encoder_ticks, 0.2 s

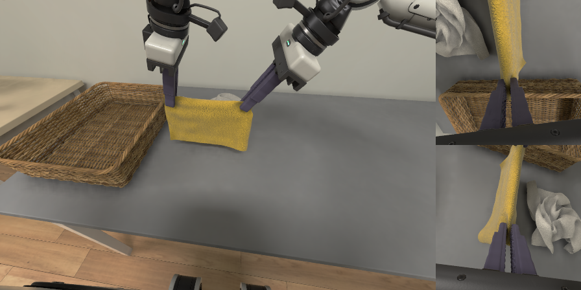R joints 109 35 -88 92 -66 71 -34, 509 -29 957, 16 51 -85, 98 0 18, 8. L joints 122 24 -103 86 -77 100 -32, 512 169 956, 17 25 -95, -98 0 -18, 8. Torso joints 199. Base. Head 6 46. Camera 150 8 1170, 69 7 -72, 10 -100 0
3287,2441,1042,3093,1295,2851,1659,8,3442,2323,872,3024,1168,3189,1684,8,199,0,0,2048,2112,2569

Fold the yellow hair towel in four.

3281,2430,1039,3073,1278,2838,1650,5,3434,2316,867,2999,1145,3177,1667,5,199,0,0,2048,2112,2569
